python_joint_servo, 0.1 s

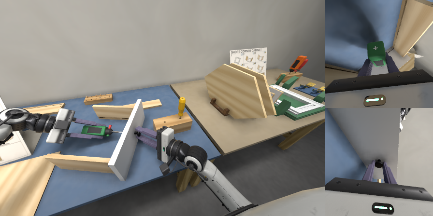R joints -7 15 -23 128 -153 38 93, 474 -19 71, 76 62 -20, 32 -10 94, 29. L joints 66 48 -69 74 -55 68 -113, 545 150 60, 3 -81 -59, 81 -33 49, 42. Torso joints 289. Base. Camera 152 -26 469, 73 -23 -64, -30 -95 0
right.servo_j([-0.119, 0.265, -0.395, 2.235, -2.678, 0.656, 1.628])
right.gripper.move(0.029)
left.servo_j([1.145, 0.840, -1.203, 1.298, -0.952, 1.191, -1.977])
left.gripper.move(0.042)
torso.move(0.289)
base.move(0.000, 0.000, 0.000)

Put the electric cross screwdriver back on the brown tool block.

right.servo_j([-0.121, 0.260, -0.391, 2.236, -2.673, 0.657, 1.631])
right.gripper.move(0.000)
left.servo_j([1.146, 0.837, -1.202, 1.306, -0.953, 1.187, -1.980])
left.gripper.move(0.032)
